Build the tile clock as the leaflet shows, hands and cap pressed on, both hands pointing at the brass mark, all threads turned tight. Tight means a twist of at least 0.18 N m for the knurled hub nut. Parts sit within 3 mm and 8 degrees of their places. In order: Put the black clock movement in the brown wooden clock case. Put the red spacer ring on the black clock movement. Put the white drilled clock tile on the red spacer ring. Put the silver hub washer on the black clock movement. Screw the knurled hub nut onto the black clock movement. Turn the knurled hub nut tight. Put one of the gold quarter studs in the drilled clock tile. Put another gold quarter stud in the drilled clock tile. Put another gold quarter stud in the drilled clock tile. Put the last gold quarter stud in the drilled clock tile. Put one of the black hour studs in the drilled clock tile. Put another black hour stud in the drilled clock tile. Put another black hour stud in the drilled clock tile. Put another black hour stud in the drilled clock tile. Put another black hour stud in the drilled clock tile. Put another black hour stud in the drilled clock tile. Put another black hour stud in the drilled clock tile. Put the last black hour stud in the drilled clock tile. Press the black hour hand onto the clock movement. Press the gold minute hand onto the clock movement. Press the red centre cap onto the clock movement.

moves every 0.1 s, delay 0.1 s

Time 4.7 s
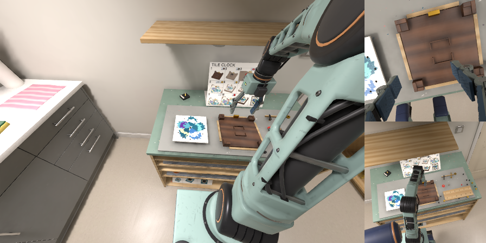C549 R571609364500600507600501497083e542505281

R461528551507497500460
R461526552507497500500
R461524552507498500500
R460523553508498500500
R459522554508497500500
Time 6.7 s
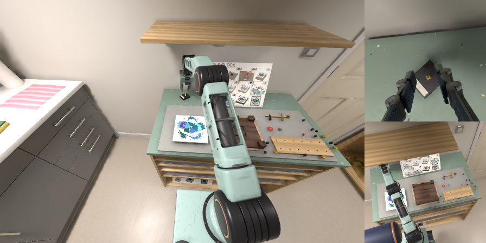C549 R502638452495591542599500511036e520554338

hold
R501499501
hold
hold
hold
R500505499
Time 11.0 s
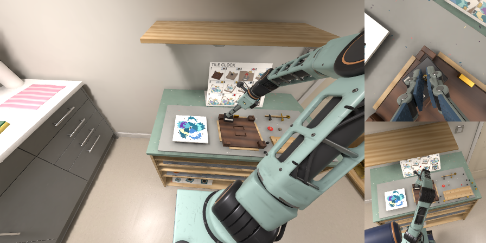C549 R572633378473594522564500577008e572518294

R535502462498489500500
R523506475498492500500
R512508487499496500500
R505506496
R501502499
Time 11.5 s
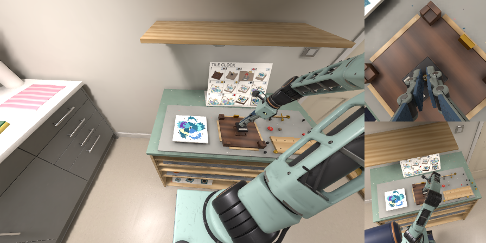C549 R585635364470594516552502586008e579519286

hold
hold
R501505499
R501509499499500499500
R500510499
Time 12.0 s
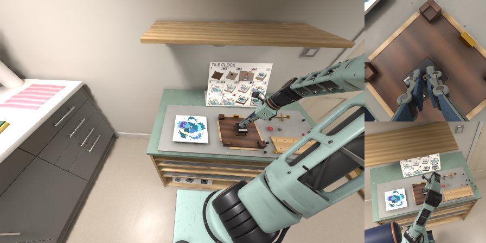C549 R586637364470594516552502586008e580519287

R499508500
R500505500
R500502501
R498501502
R498501503501500501500
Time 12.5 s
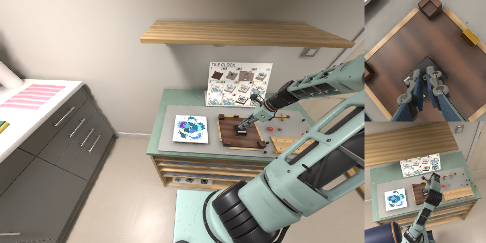C549 R585640364471594515552502586008e581520288

R500502500503499503500
R502503498506500505500
R502505498506500504500
R502505498504500503500
R501504499
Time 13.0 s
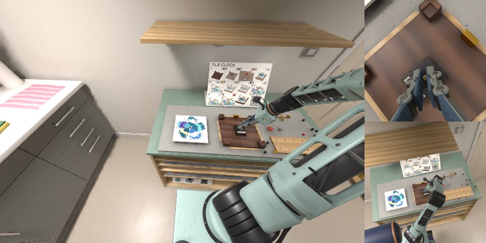C549 R586642364465591522551499586008e585522286

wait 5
R500501499
hold
hold
R500501499500500500516
hold
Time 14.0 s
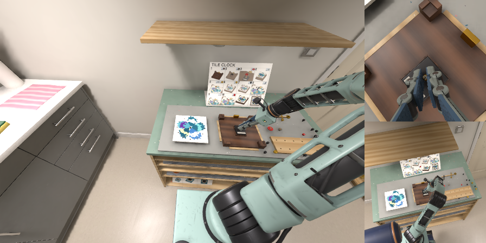C549 R586643363464591523551499586008e586523285

hold
hold
hold
hold
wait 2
R500493500
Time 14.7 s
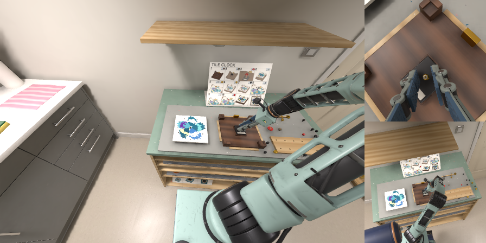C549 R586643363464591523551499586024e586523285

R500483500499501500522
R505471501498507500500
R511466502496516501500
R521477502493529502500
R529492504491540502500
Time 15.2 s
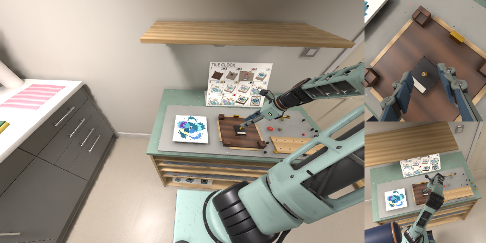C549 R590630364468592525566503575046e580518282

R533500505490545502500
R533501504490545502500
R534500503490546502500
R534500503489547502500
R533500503489546502500
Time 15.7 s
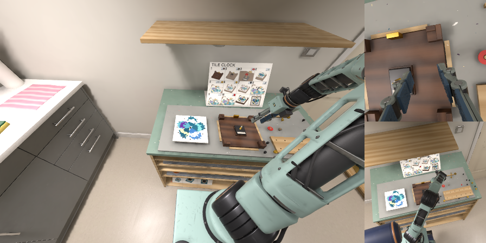C549 R608630366486596526599515498046e574516287

R533501503489546501500
R533501503489546501500
R533501503489546501500
R533501503489546501500
R531504503490545501500
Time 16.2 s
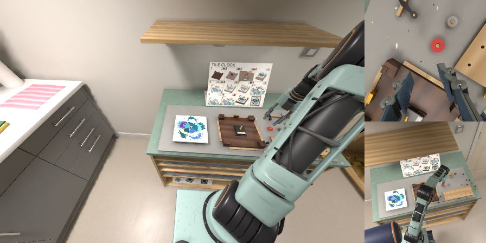C549 R624630367499599513567510427046e572521301

R524516502492536501500
R517528501495524500500
R509529501498512500500
R502521501
R500510500
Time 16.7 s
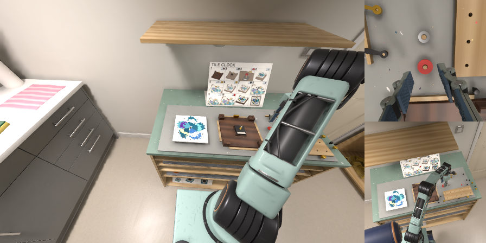C549 R636640368500600500516500401046e576535314

R500502500500500499500
hold
R500500500
R500501499
R500505500
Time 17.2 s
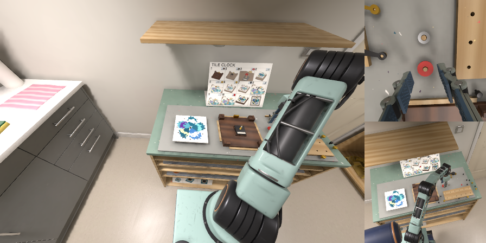C549 R636642368501600500516500401046e577536314

R500510500
R500513500
R500512500
R500510500
R501507500
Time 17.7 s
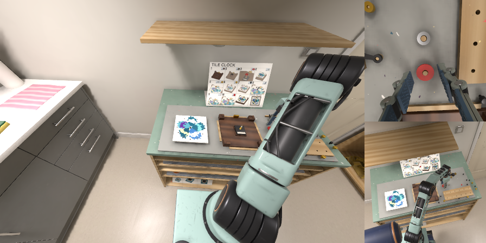C549 R636647368500600500516500401046e577538316

R500504500
hold
hold
R500499500500500500476
hold
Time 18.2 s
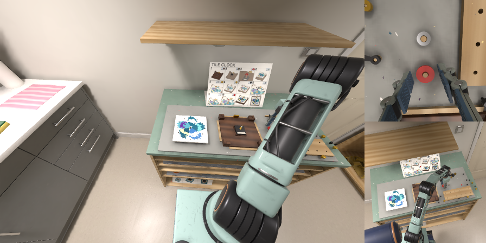C549 R636649368500600500516500401046e578539316

R501500500
hold
hold
hold
hold
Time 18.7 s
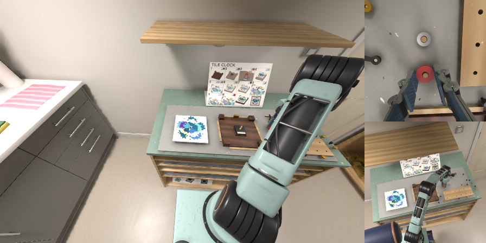C549 R636649368500600500516500401030e578539316

R500500500500500500490
hold
hold
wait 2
R500493500
R497485500500501500500
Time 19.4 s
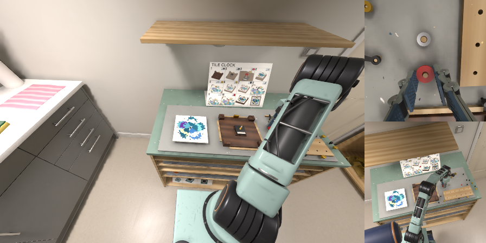C549 R636649368500600500516500401029e578539316

R482480499500504500500
R465479497500508500500
R450481496500512500500
R442484495500514501500
R439486495499514501500
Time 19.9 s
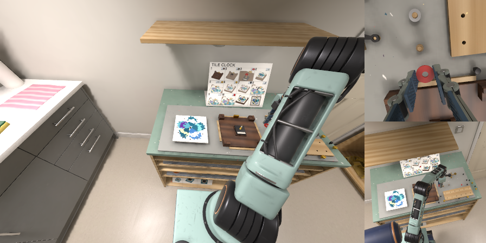C549 R622639367501600501505501400029e567528312

R440486495499514501500
R443487495499513501500
R450488495499512500500
R465492497499508501500
R479495499500505501500
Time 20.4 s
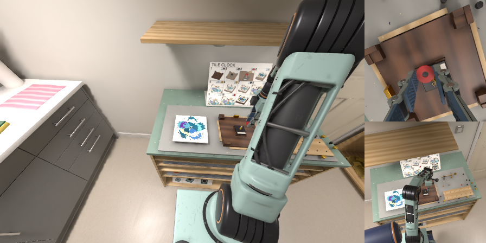C549 R594632364501600501482501402029e548515303

R491498500
hold
hold
hold
R501507500
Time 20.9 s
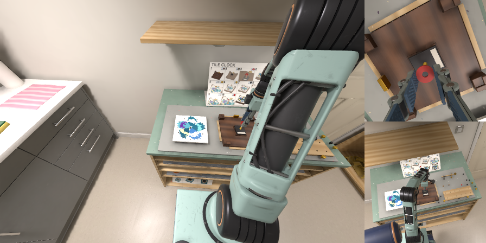C549 R585631364500600500475500403029e545513301

R501514500
R501518500
R500519499
R500517500
R500514500
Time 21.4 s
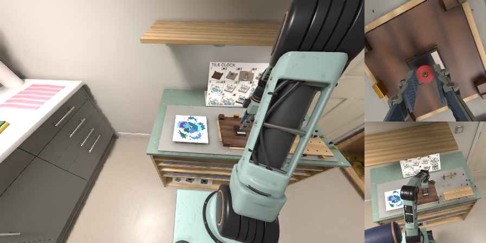C549 R586638364500600500475500403029e547515305

R500512500
R500509500
R500505500
hold
hold
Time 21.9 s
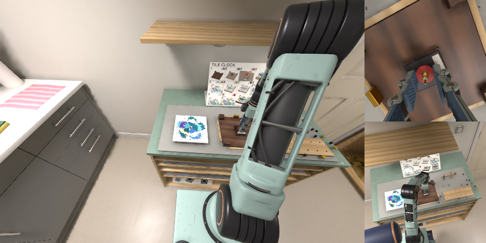C549 R586643364500600500475500403029e548517308

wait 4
R499499501
hold
R500500500
hold
R500500500500500500515
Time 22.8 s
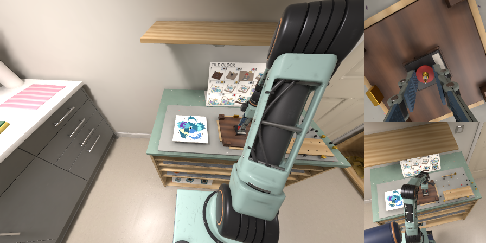C549 R585643364500600500475500403029e547517307

R500500500
hold
hold
hold
hold
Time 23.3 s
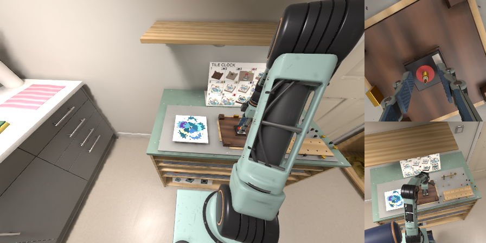C549 R586643364500600501475500403045e547517307

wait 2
R500493500
R500485500
R500474500
R500468500
R500471500
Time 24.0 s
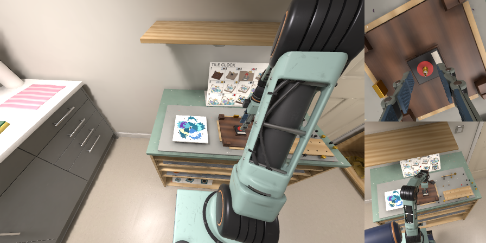C549 R585637364500600501476501403045e546515304

R500480500
R500491500
R500498500499500500500
hold
hold
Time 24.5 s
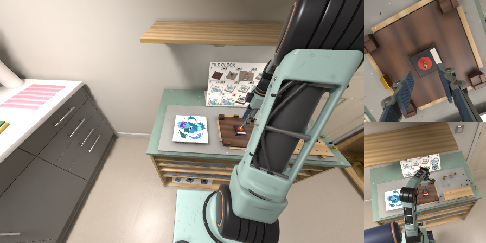C549 R585628364500600500475500403045e545512300

hold
hold
B494499500
B483497500
B470494500
B458492499
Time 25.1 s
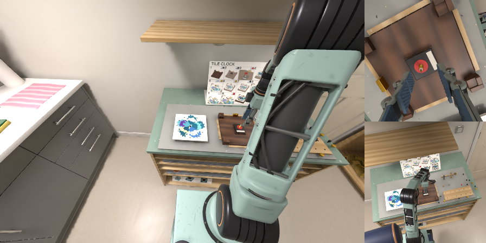C549 R585628363500600500475500403045e545513300

B449491499
B443490499
B440489500
B437489499
B438489499
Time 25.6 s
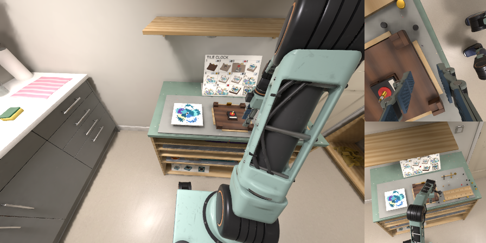C549 R585628364500600500475500403045e545513300

B442489499
B448490500
B456492500
B467494500
B478496499
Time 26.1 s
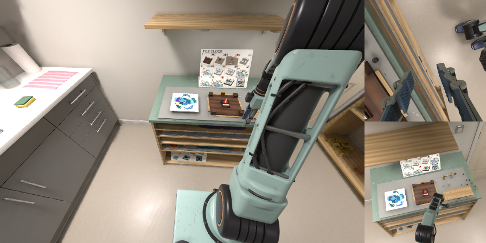C549 R585628364500600500475500403045e545513303

B490499499
hold
hold
hold
hold
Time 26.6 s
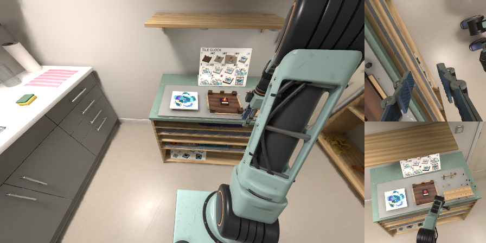C549 R585628364500600500475500403045e545513300

hold
hold
R494501501503499499473
R485502501507498498500
R470503502512496495500
R459505505517495493500
